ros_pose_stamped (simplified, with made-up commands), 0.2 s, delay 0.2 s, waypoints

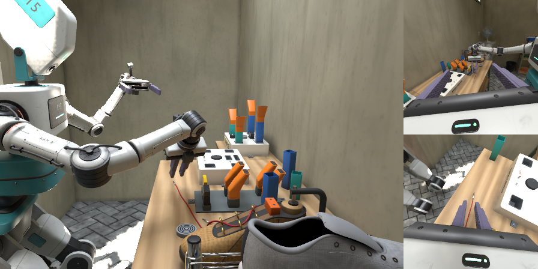R 544 -102 67, -13 60 -79, 97 22 0, 24. L 439 274 323, 32 -94 -15, -94 -33 7, 128. Base. Camera 445 -1091 431, 18 96 -22, 98 -18 1
right_pose: {position: {x: 0.5437, y: -0.1023, z: 0.0669}, orientation: {x: -0.589, y: -0.741, z: -0.203, w: 0.252}}
right_gripper: {position: 0.0242}
left_pose: {position: {x: 0.4390, y: 0.2736, z: 0.3227}, orientation: {x: 0.632, y: -0.421, z: 0.516, w: 0.396}}
left_gripper: {position: 0.1280}
base: {forward: 0.0000, left: 0.0000, turn_left: 0.000}

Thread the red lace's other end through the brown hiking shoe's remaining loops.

right_pose: {position: {x: 0.5437, y: -0.0658, z: 0.0428}, orientation: {x: -0.598, y: -0.725, z: -0.218, w: 0.263}}
left_pose: {position: {x: 0.4390, y: 0.2735, z: 0.3233}, orientation: {x: 0.632, y: -0.421, z: 0.516, w: 0.396}}
base: {forward: -0.0002, left: 0.0000, turn_left: 0.000}
